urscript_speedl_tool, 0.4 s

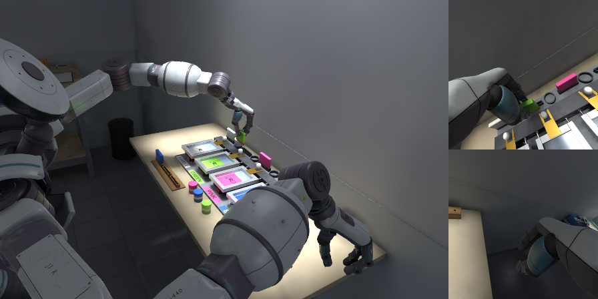R 299 581 546, 0 100 0, 97 0 -23, 26, tips 21 35 153, 34 81 154, 9 81 154. L 102 589 1298, -2 100 -1, -87 -2 -49, 9, tips 22 -42 153, 31 -70 155, 6 -72 154. Base. Camera 1616, 2 46 89, 100 -4 0

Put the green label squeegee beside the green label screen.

speedl(in_tool([0.000, 0.000, 0.000, 0.00, 0.00, 0.00]), a=5) # right
rq_move(199) # right
set_thumb([0.000, 0.000, 0.000]) # right
set_index([0.000, 0.000, 0.000]) # right
set_middle([0.000, 0.000, 0.000]) # right
speedl(in_tool([0.012, -0.061, 0.081, 0.00, 0.00, 0.00]), a=5) # left
rq_move(255) # left
set_thumb([0.000, 0.000, 0.000]) # left
set_index([0.000, 0.000, 0.000]) # left
set_middle([0.000, 0.000, 0.000]) # left
set_base([0.000, 0.000, 0.000])
